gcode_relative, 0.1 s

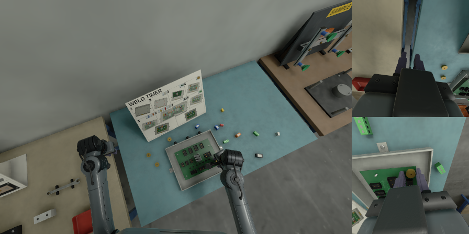R 274 -230 895, 0 0 -100, -86 -50 0, 31. L 301 349 936, 0 0 -100, 38 -93 0, 22. Base. Camera 216 2 1714, 36 1 -93, 3 -100 0

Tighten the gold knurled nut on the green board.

T1 G91 G1 X-0.3 Y0.4 Z-0.1 A0.0 B0.0 C11.4 S31.3
